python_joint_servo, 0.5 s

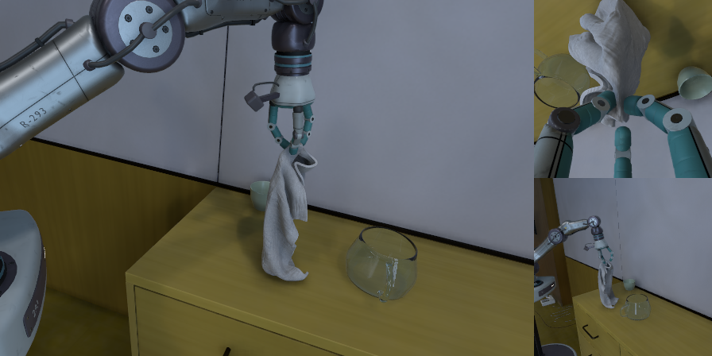R joints -5 44 38 88 -70, 546 43 1013, 17 1 -99, 26 97 6, 20, tips 0 -13 125, 6 4 121, -26 15 123. Torso joints 531. Camera 229 -391 1180, 49 77 -41, 87 -48 13
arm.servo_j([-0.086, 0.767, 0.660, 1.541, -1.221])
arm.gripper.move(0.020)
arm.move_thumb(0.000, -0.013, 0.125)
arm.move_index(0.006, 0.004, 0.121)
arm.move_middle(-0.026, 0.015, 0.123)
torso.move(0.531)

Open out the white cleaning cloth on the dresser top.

arm.servo_j([-0.085, 0.767, 0.659, 1.541, -1.222])
arm.gripper.move(0.004)
arm.move_thumb(0.000, -0.007, 0.123)
arm.move_index(0.000, 0.000, 0.118)
